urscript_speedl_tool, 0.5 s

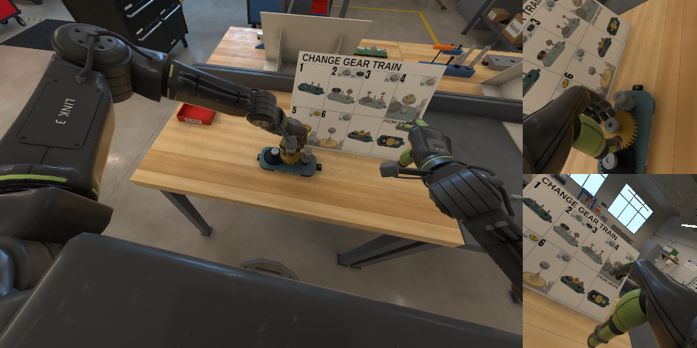R 354 390 318, 14 86 49, 24 -51 83, 96, tips 15 -12 123, 23 106 124, 6 106 125, -10 40 66, -21 39 60. L 98 493 397, 0 100 0, -87 0 -49, 34, tips 15 -22 124, 21 -71 126, 4 -71 125, -12 -71 122, -28 -73 109. Base. Head 12 58. Camera 568, 0 85 53, 100 0 0

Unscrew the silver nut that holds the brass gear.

speedl(in_tool([-0.001, 0.000, 0.000, 0.00, 0.00, 0.00]), a=5) # right
rq_move(0) # right
set_thumb([0.000, 0.000, 0.000]) # right
set_index([0.000, 0.000, 0.000]) # right
set_middle([0.000, 0.000, 0.000]) # right
set_ring([0.000, 0.000, 0.000]) # right
set_little([0.000, 0.000, 0.000]) # right
speedl(in_tool([0.000, -0.001, -0.001, 0.00, -0.01, 0.98]), a=5) # left
rq_move(166) # left
set_thumb([0.000, 0.000, 0.000]) # left
set_index([0.000, 0.000, 0.000]) # left
set_middle([0.000, 0.000, 0.000]) # left
set_ring([0.000, 0.000, 0.000]) # left
set_little([0.000, 0.000, 0.000]) # left
set_base([0.000, 0.000, 0.000])
set_head([0.00, 0.00])
